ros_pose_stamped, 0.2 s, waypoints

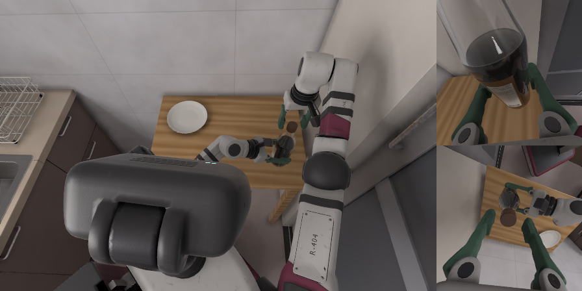R 508 98 335, 0 0 -100, -74 67 0, 53. L 509 94 160, 76 -53 -38, -57 -82 0, 65. Camera 78 -76 919, 31 40 -86, 74 -67 -5
right_pose: {position: {x: 0.5078, y: 0.0984, z: 0.3345}, orientation: {x: 0.404, y: -0.915, z: 0.001, w: 0.001}}
right_gripper: {position: 0.0526}
left_pose: {position: {x: 0.5089, y: 0.0940, z: 0.1596}, orientation: {x: 0.793, y: -0.248, z: 0.531, w: 0.167}}
left_gripper: {position: 0.0646}

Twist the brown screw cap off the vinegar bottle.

right_pose: {position: {x: 0.5075, y: 0.0977, z: 0.3351}, orientation: {x: 0.404, y: -0.915, z: 0.001, w: 0.001}}
right_gripper: {position: 0.0126}
left_pose: {position: {x: 0.5069, y: 0.0936, z: 0.1693}, orientation: {x: 0.792, y: -0.249, z: 0.532, w: 0.168}}
left_gripper: {position: 0.0553}
